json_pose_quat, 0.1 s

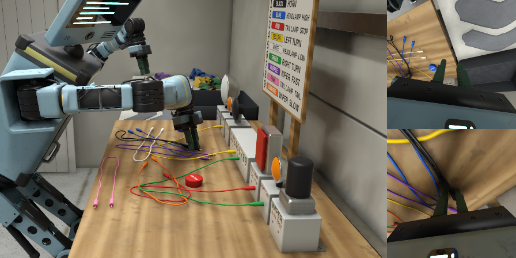R 568 -50 15, 25 -25 -94, 73 68 1, 19. L 368 392 217, 22 -14 -97, 51 86 -1, 26. Base. Camera 454 -1464 519, 7 95 -30, 100 -7 3
{"right": {"position": [0.568, -0.050, 0.015], "rotation": [0.164, 0.393, 0.902, -0.065], "gripper": 0.019}, "left": {"position": [0.368, 0.392, 0.217], "rotation": [0.126, 0.261, 0.956, -0.038], "gripper": 0.026}, "base": [0.000, 0.000, 0.000]}

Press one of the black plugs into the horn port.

{"right": {"position": [0.578, -0.060, 0.013], "rotation": [0.165, 0.394, 0.902, -0.065]}, "left": {"position": [0.369, 0.392, 0.217]}}
